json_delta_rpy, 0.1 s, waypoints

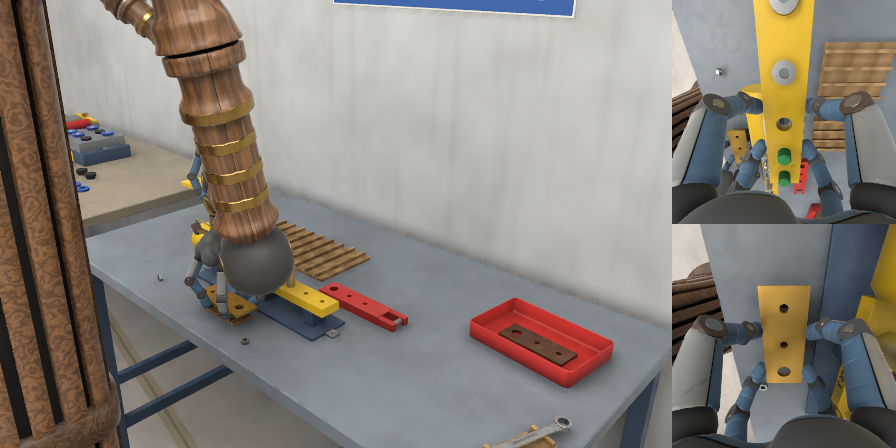R 368 115 38, 0 0 -100, 71 -71 0, 78, tips 0 -50 178, 48 2 178, 3 48 178, -47 -3 178. L 522 322 194, 0 0 -100, 71 70 0, 80, tips 0 50 178, 50 -1 178, 1 -49 178, -49 2 178. Base. Camera -339 -927 735, 65 65 -38, 71 -71 0

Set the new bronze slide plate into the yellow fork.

{"right": {"position": {"x": -0.4, "y": -0.2, "z": 50.0}, "rotation": {"roll": 0.0, "pitch": -0.2, "yaw": 0.2}, "grip": 0.32, "thumb": {"thumb_x": 0.0, "thumb_y": 13.7, "thumb_z": -4.3}, "index": {"index_x": -19.0, "index_y": -14.8, "index_z": -7.0}, "middle": {"middle_x": -13.0, "middle_y": -17.0, "middle_z": -6.0}, "ring": {"ring_x": 18.0, "ring_y": 13.0, "ring_z": -7.0}}, "left": {"position": {"x": -0.3, "y": 0.1, "z": 4.0}, "rotation": {"roll": 0.0, "pitch": -0.2, "yaw": 0.6}, "grip": 0.33, "thumb": {"thumb_x": 0.0, "thumb_y": -13.6, "thumb_z": -4.3}, "index": {"index_x": -18.7, "index_y": 11.5, "index_z": -7.2}, "middle": {"middle_x": -11.8, "middle_y": 17.1, "middle_z": -6.0}, "ring": {"ring_x": 17.0, "ring_y": -11.9, "ring_z": -6.0}}, "base": {"forward": -0.5, "left": 0.1, "turn_left": 0.0}}
